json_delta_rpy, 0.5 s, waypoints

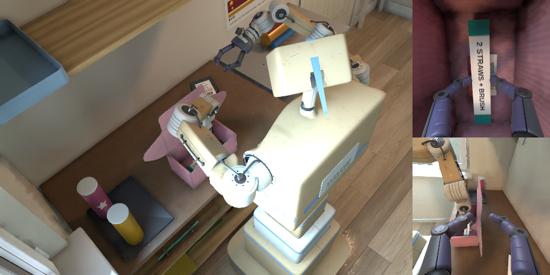R 470 -90 370, 9 93 -36, 100 -8 4, 28, tips 0 -23 146, 0 22 146. L 408 122 31, 0 15 -99, 100 1 0, 30, tips 0 23 146, 0 -23 146. Base. Camera -313 601 1259, 51 -36 -79, -69 -72 -12

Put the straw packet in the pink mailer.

{"right": {"position": {"x": -0.2, "y": 0.0, "z": -0.4}, "thumb": {"thumb_x": 0.0, "thumb_y": 0.1, "thumb_z": 0.3}, "index": {"index_x": 0.0, "index_y": -0.1, "index_z": 0.3}}, "left": {"position": {"x": 0.0, "y": 0.4, "z": -0.9}, "rotation": {"roll": 0.1, "pitch": 0.0, "yaw": -0.1}, "grip": 0.36, "thumb": {"thumb_x": 0.0, "thumb_y": 7.8, "thumb_z": 0.1}, "index": {"index_x": 0.0, "index_y": -7.9, "index_z": 0.2}}}
